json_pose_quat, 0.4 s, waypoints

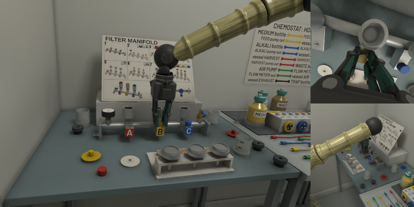R 774 -111 88, 1 0 -100, -35 -94 0, 21. Camera 215 298 362, 79 -54 -29, -54 -84 8
{"arm": {"position": [0.774, -0.111, 0.088], "rotation": [0.000, -0.984, 0.178, -0.003], "gripper": 0.021}}

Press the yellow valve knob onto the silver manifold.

{"arm": {"position": [0.776, -0.111, 0.085], "rotation": [0.000, -0.984, 0.177, -0.002], "gripper": 0.011}}
